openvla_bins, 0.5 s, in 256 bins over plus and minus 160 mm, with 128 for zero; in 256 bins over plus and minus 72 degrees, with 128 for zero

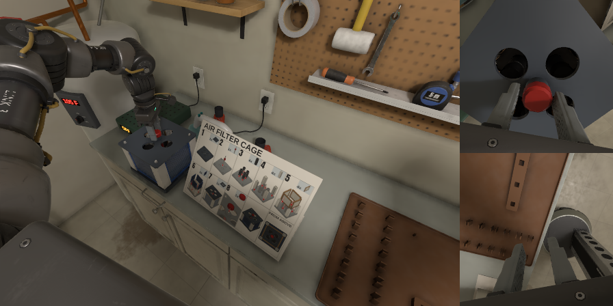R 477 257 295, 0 70 72, -9 71 -69, 30. L -276 -76 797, 0 70 72, -6 72 -70, 43. Base. Head 25 46. Camera 1588, 0 -70 -72

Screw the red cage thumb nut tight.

128 128 128 128 128 128 69 128 128 128 128 114 113 111 128 128 128 128 128
